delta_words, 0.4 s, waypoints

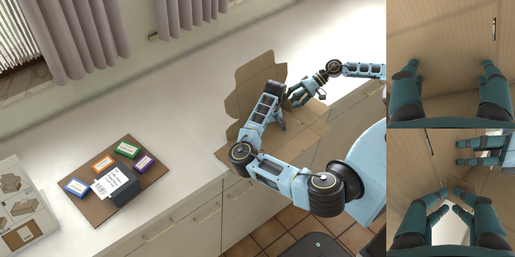R 359 1081 1060, -78 56 -28, -53 -83 -19, 6, tips 18 -11 131, 19 11 131, -19 11 131, -19 -11 131. L 250 1104 928, 0 100 0, -93 0 -38, 112, tips 19 66 131, 19 -66 131, -19 -66 132, -19 66 131. Base. Camera 1119, -4 76 65, 100 5 0

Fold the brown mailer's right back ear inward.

R left 27 up 5 near 35 tipaway 0 open 1t500500500i500500501m500500500r500500500 L left 3 down 9 away 1 tipaway 0 close 11t499500500i500507502m500500499r500497501 B500500500
